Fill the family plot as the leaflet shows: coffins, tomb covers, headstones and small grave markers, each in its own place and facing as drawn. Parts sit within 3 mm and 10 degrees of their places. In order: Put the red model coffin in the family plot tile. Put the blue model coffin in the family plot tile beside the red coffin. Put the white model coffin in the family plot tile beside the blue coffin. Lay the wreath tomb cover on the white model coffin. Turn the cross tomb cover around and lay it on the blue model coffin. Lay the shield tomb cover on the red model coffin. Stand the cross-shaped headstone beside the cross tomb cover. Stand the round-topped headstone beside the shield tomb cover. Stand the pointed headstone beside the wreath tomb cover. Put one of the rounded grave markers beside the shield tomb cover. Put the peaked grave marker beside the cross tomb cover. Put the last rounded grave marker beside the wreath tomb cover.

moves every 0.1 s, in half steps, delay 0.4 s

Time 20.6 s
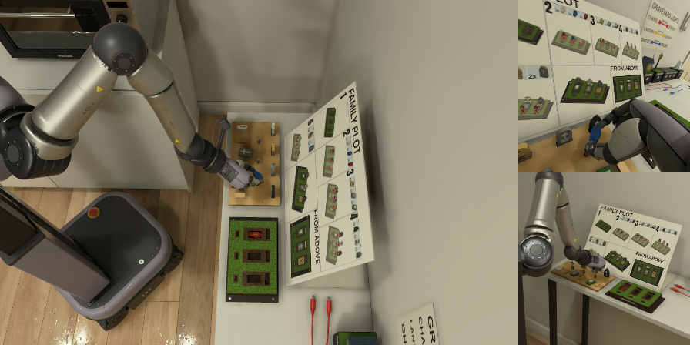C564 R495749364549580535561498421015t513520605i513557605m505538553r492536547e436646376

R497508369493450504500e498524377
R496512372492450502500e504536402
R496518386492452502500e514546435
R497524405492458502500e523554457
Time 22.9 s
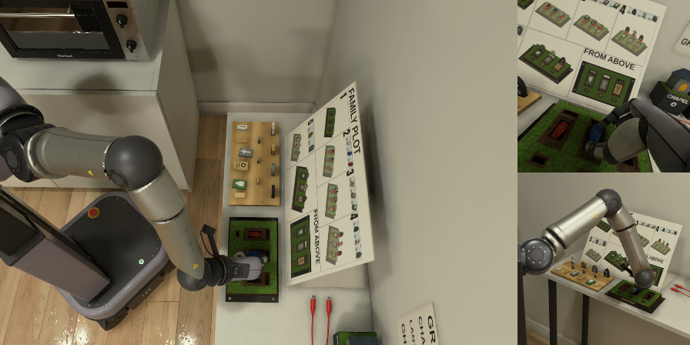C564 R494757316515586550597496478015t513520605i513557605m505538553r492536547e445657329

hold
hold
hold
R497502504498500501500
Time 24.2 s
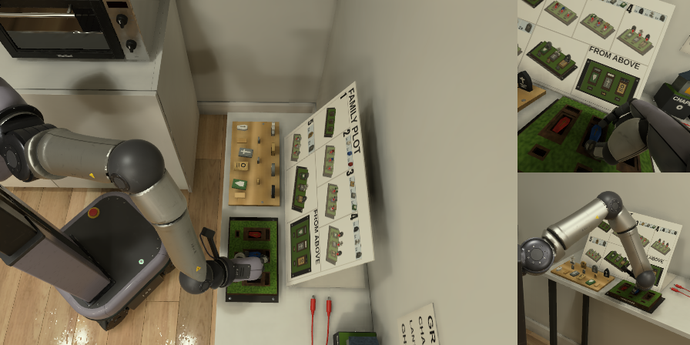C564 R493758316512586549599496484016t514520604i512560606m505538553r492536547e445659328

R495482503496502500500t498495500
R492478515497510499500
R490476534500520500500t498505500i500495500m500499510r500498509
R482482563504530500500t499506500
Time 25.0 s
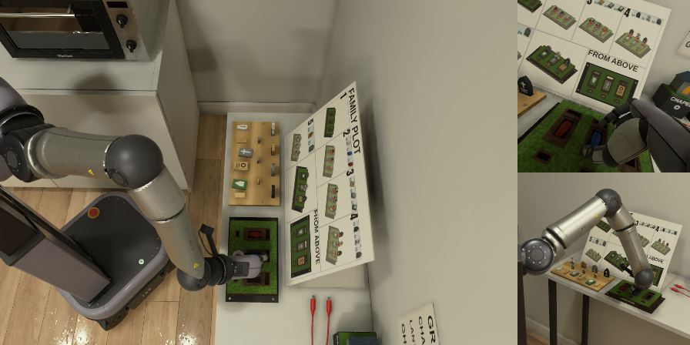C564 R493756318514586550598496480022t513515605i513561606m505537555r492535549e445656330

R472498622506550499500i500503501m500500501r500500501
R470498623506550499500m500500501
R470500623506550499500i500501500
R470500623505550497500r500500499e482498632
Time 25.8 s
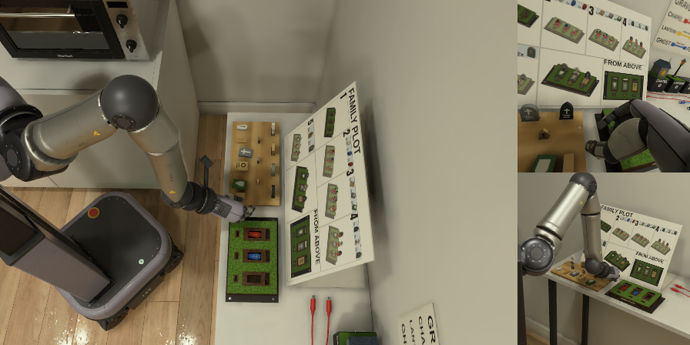C564 R488753351538582543577497437013t513521605i513557606m505537563r492534556e443647354

R471504624504550496500
R472504626506550495500
R473504628506552495500
R474506625504552496500
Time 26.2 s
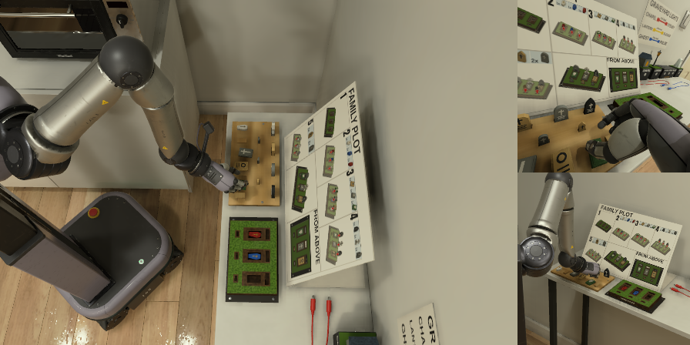C564 R485753369550580533558498419013t513521605i513557605m505537563r492534555e438647375

R476506624504552496500
R478508612503548496500
R483510598503544496500
R492514573504534498500
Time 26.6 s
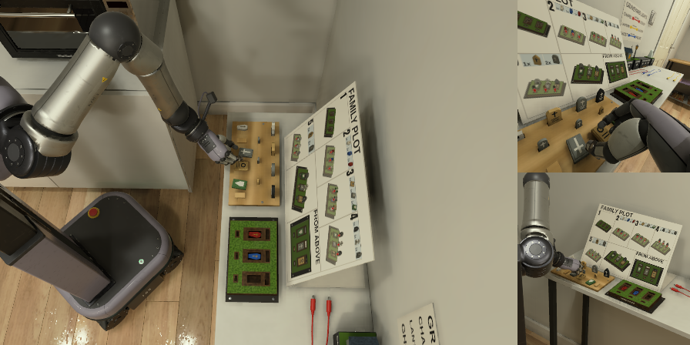C564 R482753388560577521535498406013t513521605i513557605m505537563r492534555e430651390

R500518549502524499500
R505514527502514499500
hold
hold
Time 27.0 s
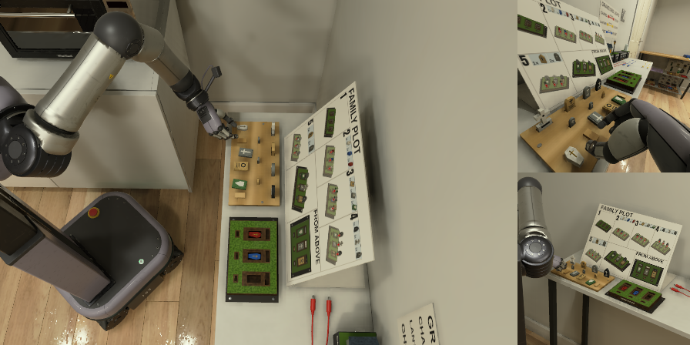C564 R479754405566575506510499400013t513521605i513557605m505537563r492534555e429658398

hold
hold
hold
hold
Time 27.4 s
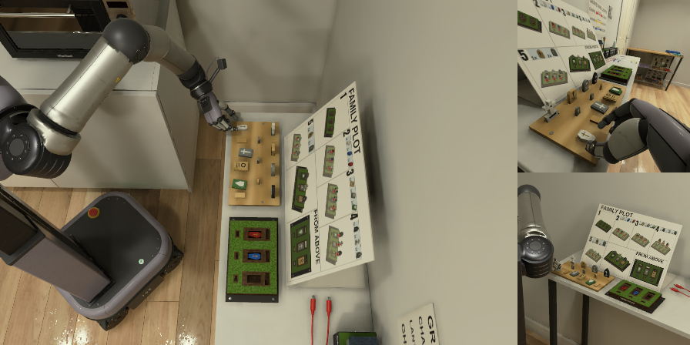C564 R480757412566575499499500400013t513521605i513557605m505537563r492534555e430665400

hold
R496498497
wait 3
R499498498
hold
hold
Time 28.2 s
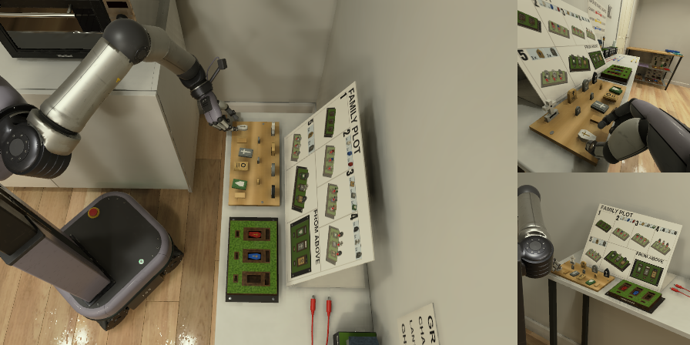C564 R480757411567575499499500400013t513521605i513557605m505537563r492534555e430665400

R505504497501502497500
R512510496502502495500
R518516495
R519516497
R515514499
R511512499499500498500
R509508500
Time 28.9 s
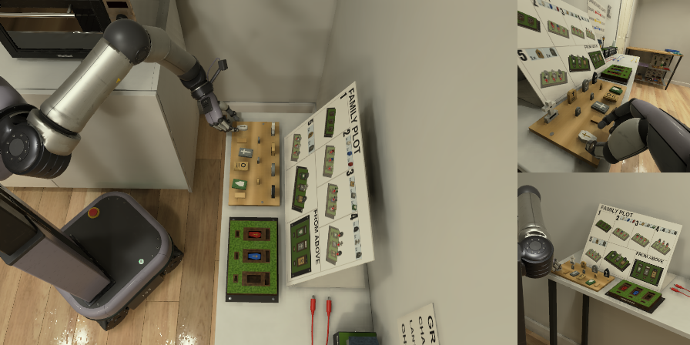C564 R481758411567574499498500400013t513521605i513557605m505537563r492534555e430666400

Rt500505500i500496500
R502502499501500502500t500506500i500495500
R500500500500500504500i500495500
R500498500t500505500i501495500
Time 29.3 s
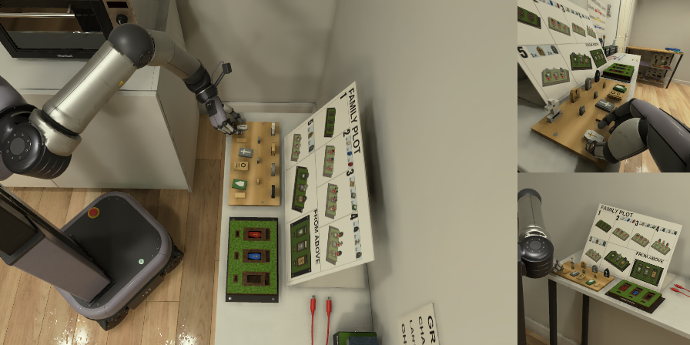C564 R484760411568573499498501400013t513521605i513557605m505537563r492534555e431668400

Rt500505500i501495500
Rt500502499i500498499
Rt500505498i500494498m500500499
Rt501510496i502490496m500500497r500500497
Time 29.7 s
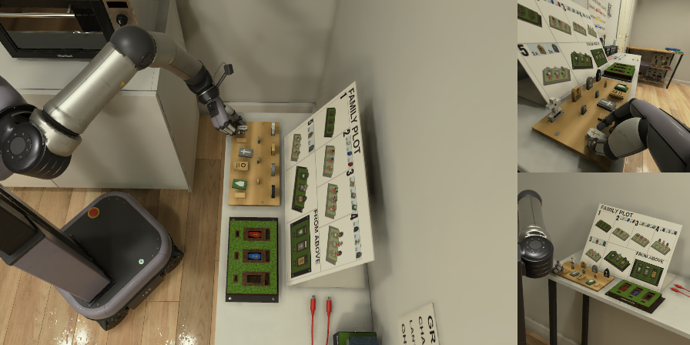C564 R484761411568573499498501400006t513526605i513553605m505537563r492534555e432669400

Rt501511496i502489496
R497496499t501511496i502489496m500500497
R498484492501500502500t501511497m500500497r500500498
R500470478500500504500r500500498
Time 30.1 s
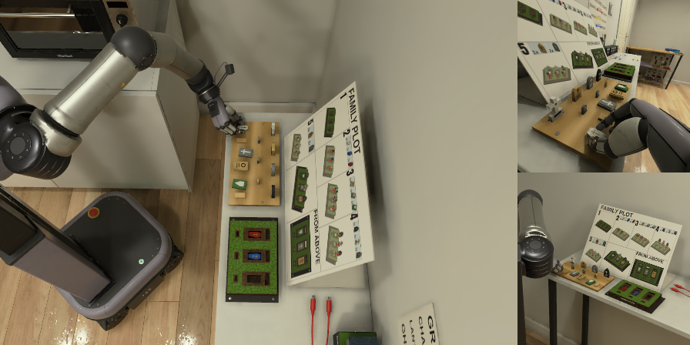C564 R485761411567574499498500400004t513527605i513551605m505537562r492534555e432669400

R504462446500500513500m500500497r500500498
R508462413499500521500
R512468382500502527500m500500497r500501498
R514476363500502531500
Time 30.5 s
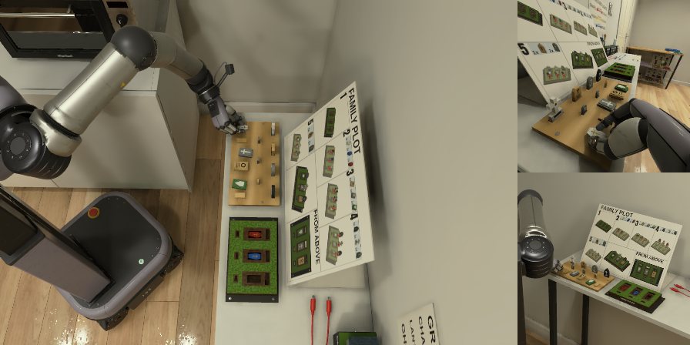C564 R485761410567574499498500400003t513528604i514550605m505537559r492534552e432669400

R513484352502502530500
R511488349501502529500m500501498r500501498
R509492345501502524500
R509494345499502521500
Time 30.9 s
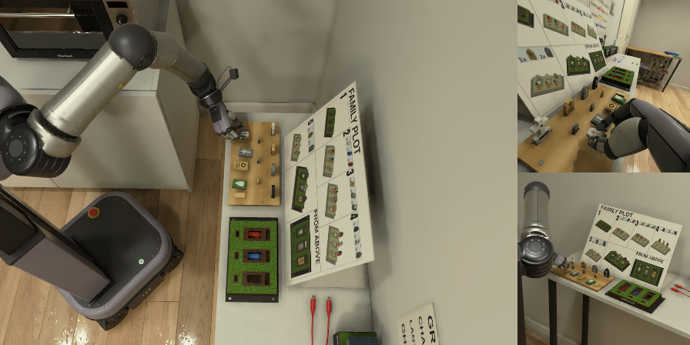C564 R486755400560580499498500400003t513528604i514550605m506537555r492534550e435660392

R509496345499502516500e511472411
R507496346
R507498346
R507498346500500500500
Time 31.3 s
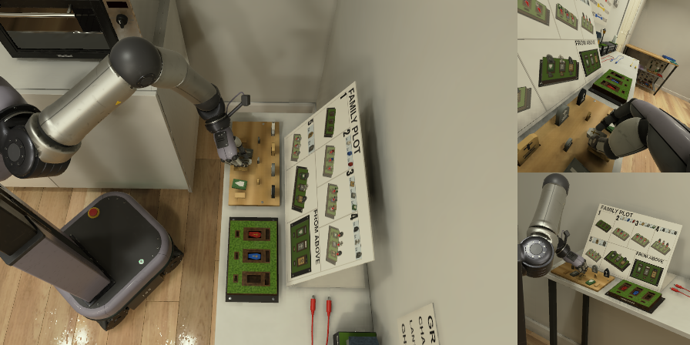C564 R488754377547588499497500400003t513528604i514550605m506538553r492535547e441652375

R506500344500502496500
R506500344498502492500
R506502344497502486500
R505504347498502483500
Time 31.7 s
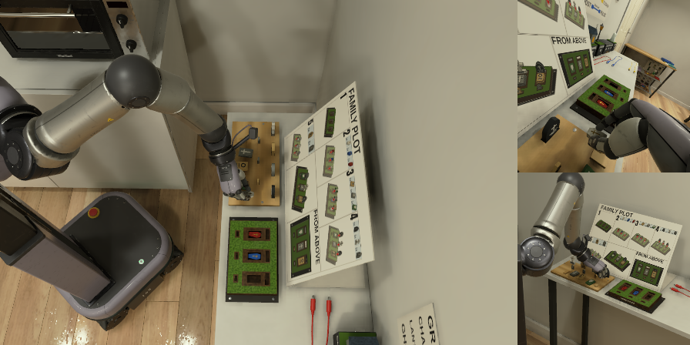C564 R490753353541591499496500400003t513528604i514550605m506538553r492536547e442648362

R505506356499502480500
R504508370499502480500
R502514398498500483500
R500518428497500486500
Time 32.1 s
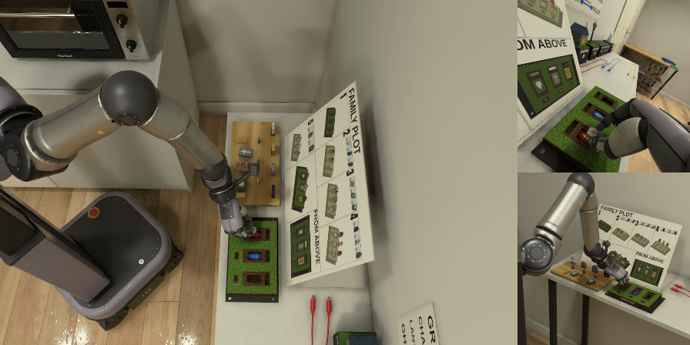C564 R491754329544590498496500400003t513528604i514550605m506538553r492536547e443647353

R500516460t502511497r500501500
hold
hold
hold
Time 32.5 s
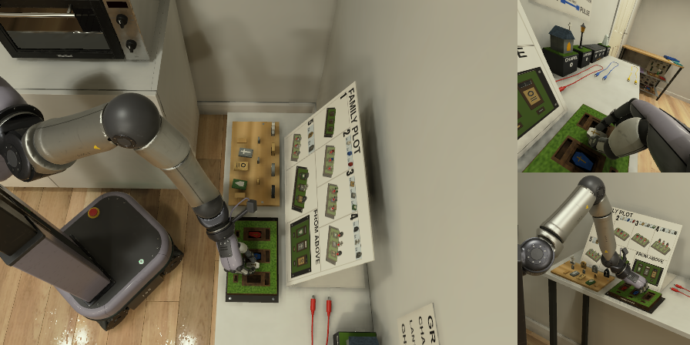C564 R492755308553585497495500400003t513528604i514550605m506538553r492536547e444650343

hold
hold
hold
hold
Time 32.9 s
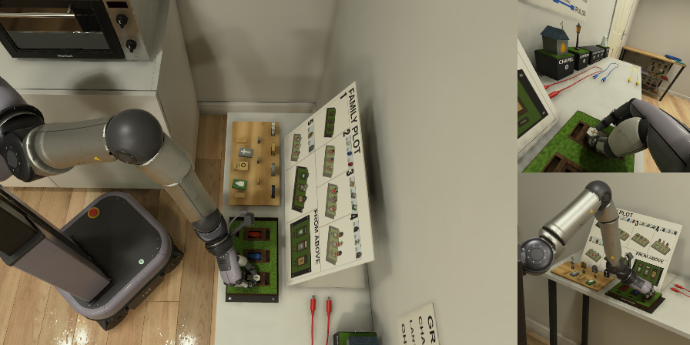C564 R493757303556583497495500400003t513528604i514550605m506538553r492536547e445653338

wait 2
R498504501501494497500
R498510501501488493500
R500510500501488493500
R501508502
R503502501
R501500502500498500500
hold
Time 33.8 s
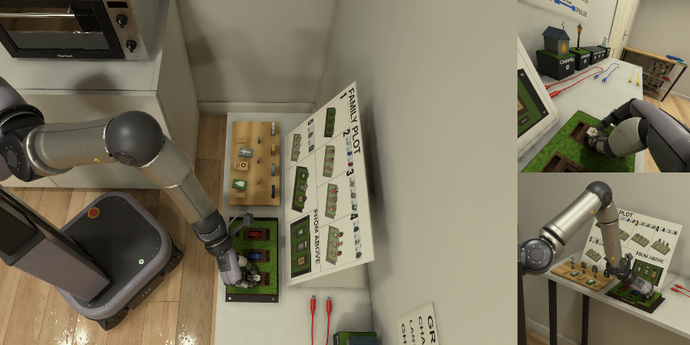C564 R493758303557582498497500400003t513528605i514550605m506538553r492536547e445653337

hold
hold
R499498503501500497500t501505498i501495498
R499500503500500496500t501500500i500499500
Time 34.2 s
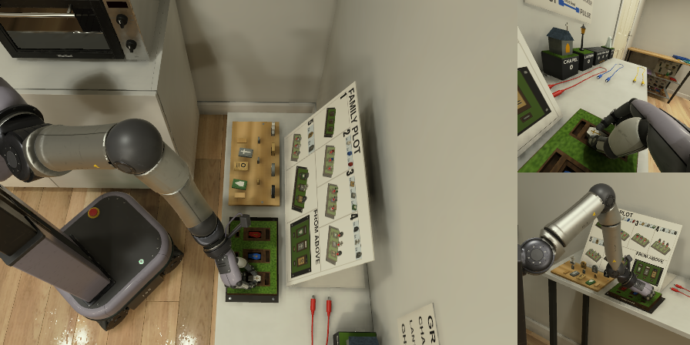C564 R493759303558581500501500400003t514528604i514550605m506538553r492536547e445654335

Rt500498500i500501500
Rt500497500i500502500
Rt500496500i500503500
R498498501
R496494502501500502500t499496501
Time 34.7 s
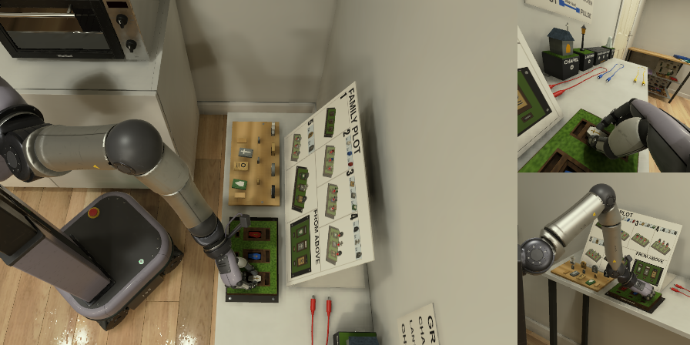C564 R493759303559581501501500400004t514528604i514552605m506538553r492536547e445654334

R494488501500500504500t499497501
R493478499i500502500
R493472499t499499500i499501500m500499502r500499502
R494476501i499500500m500499506r500498505
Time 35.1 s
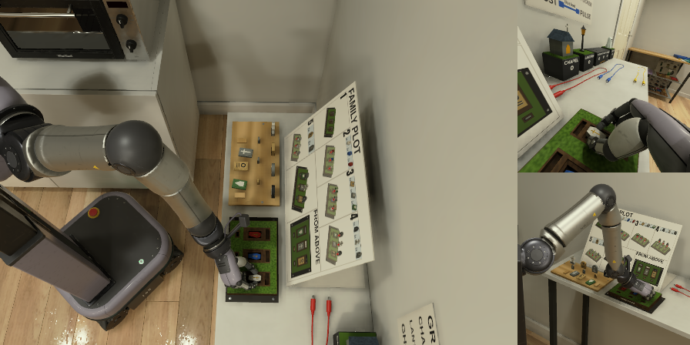C564 R493759303560580501501500400007t515526604i514553605m506538553r492536547e445654334

Rm500498506r500498506
Rm500500505r500499505
Rm500501503r500499503
Rm500501503r500500502
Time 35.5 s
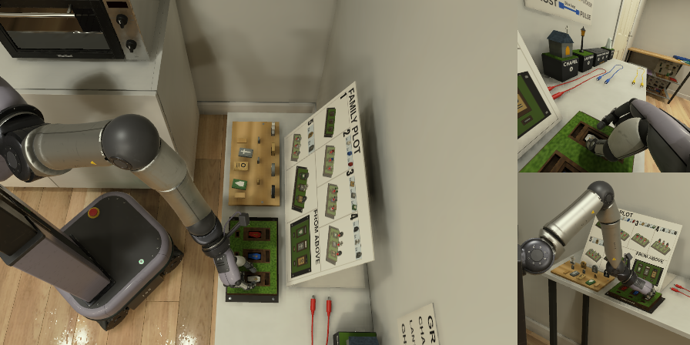C564 R492756303558581501501500400010t513523605i513555605m506537554r492536548e444652336

hold
Rr500500501
Rt499497501i499505501
Rt499487502i499516502
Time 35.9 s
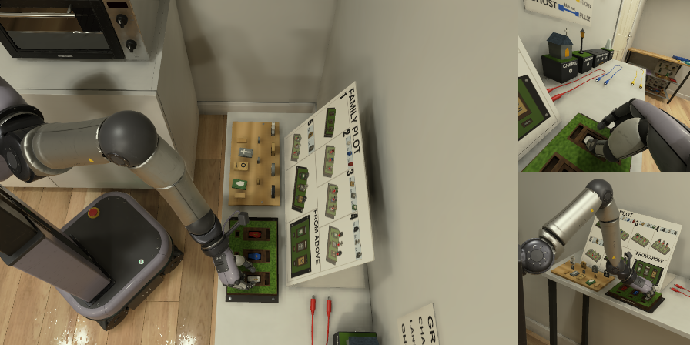C564 R492755303558581501501500400010t513523605i513555605m506537560r492534554e443651336

Rt500475500i500527500
Rt500472498i501527497
Rt500479497
hold
Ri500503499
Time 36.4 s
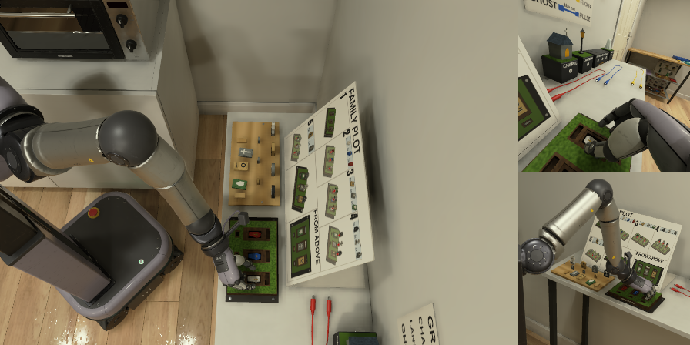C564 R492755303558581501501500400024t512515606i512566607m506537562r492534555e443650336

hold
hold
hold
hold
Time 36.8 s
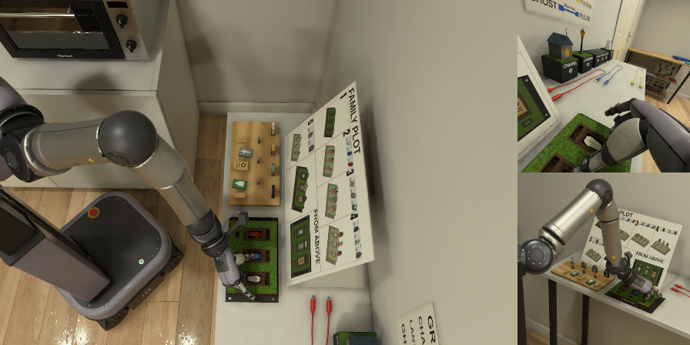C564 R492755303558581501501500400060t512490603i513588604m506537562r492534555e443650336

hold
R491488509t501506501i500492500
R484480522t501510499i500484492
R478476549t500512493i500483487
R474480578t499512488i500489489
R474486607499502503500t500511488i501490495
R474492625t501512493i501490499e496484563
R476496638500502504500t501511497i501495500
R476498642t500504499i500497499
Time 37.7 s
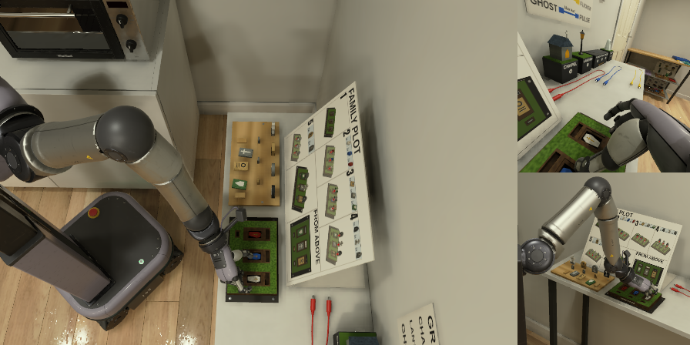C564 R491753306558581501501500400041t513500602i513572597m506537562r492534555e442648338

R477498644500500504500i501495498r500500499
R477500644t500501500i500498500r500500501
R477500644500500504500t501502500r500500501
R478502646500502504500
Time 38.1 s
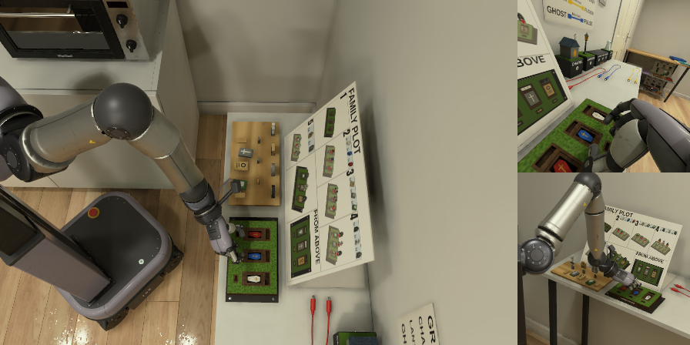C564 R487751323558582500500500400021t513515591i514561592m506537562r492534555e441645347

R479504645t500502499i500498499r500500499
R479506645t500502500i500501500r500500499
R484512636t500501500i500501500
R488516623500500504500
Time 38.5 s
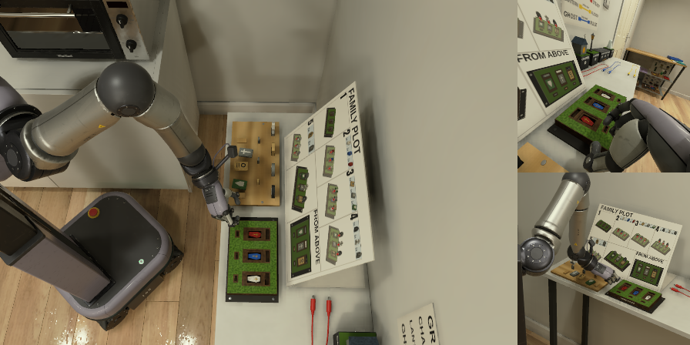C564 R484751345556583500500500400018t514517591i514558591m506537562r492534556e441646358

R496526594
R503530563
R506526535
hold
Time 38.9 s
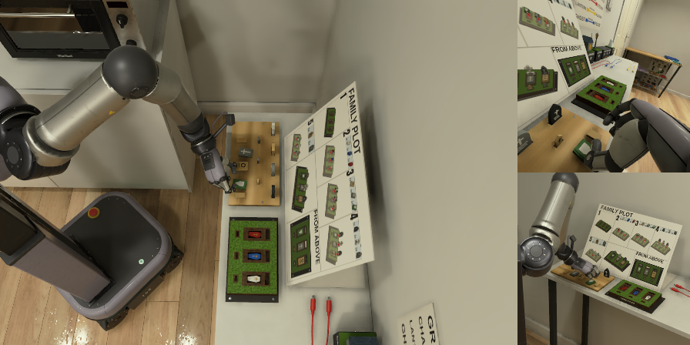C564 R481752367555583499499499400016t514519591i514559591m506537562r492534555e441649369

hold
hold
hold
R504508500501502497500
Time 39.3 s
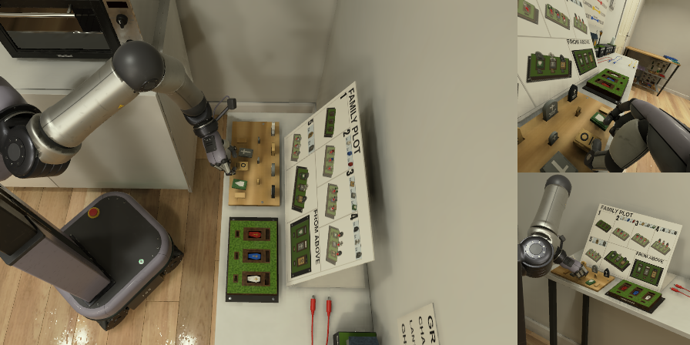C564 R482756379554584498498499400016t514519591i514559591m506537562r492534555e442654376

R512520501502502495500
R516526501
R516524501
R511518499501500497500
